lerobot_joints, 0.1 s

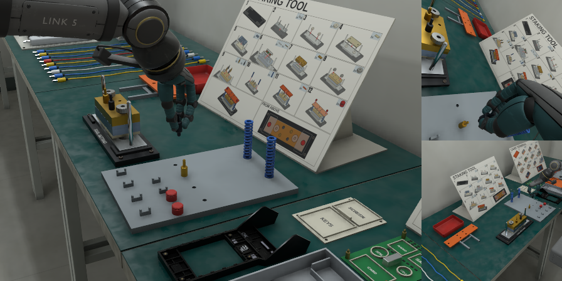R joints 92 77 82 103 -58 47 -35, 472 -175 116, 0 -1 -100, 83 56 0, 5, tips 12 31 105, 18 49 105, 3 47 106. Torso joints 578. Base. Camera 176 -869 434, 42 81 -42, 89 -46 1
{"j1.pos": 92.2, "j2.pos": 76.8, "j3.pos": 82.0, "j4.pos": 102.7, "j5.pos": -58.3, "j6.pos": 47.4, "j7.pos": -35.3, "grip.pos": 6, "thumb_x.pos": 12.3, "thumb_y.pos": 30.8, "thumb_z.pos": 104.6, "index_x.pos": 17.8, "index_y.pos": 49.1, "index_z.pos": 105.4, "middle_x.pos": 3.4, "middle_y.pos": 47.3, "middle_z.pos": 105.5, "t1.pos": 578.0, "forward.pos": 0.0, "left.pos": 0.0, "turn_left.pos": 0.0}

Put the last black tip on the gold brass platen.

{"j1.pos": 90.8, "j2.pos": 71.2, "j3.pos": 81.9, "j4.pos": 114.4, "j5.pos": -62.6, "j6.pos": 39.9, "j7.pos": -21.3, "grip.pos": 0, "thumb_x.pos": 12.5, "thumb_y.pos": 37.8, "thumb_z.pos": 102.6, "index_x.pos": 17.4, "index_y.pos": 44.4, "index_z.pos": 104.1, "middle_x.pos": 3.7, "middle_y.pos": 45.0, "middle_z.pos": 104.6, "t1.pos": 581.6, "forward.pos": 0.1, "left.pos": 0.0, "turn_left.pos": 0.0}
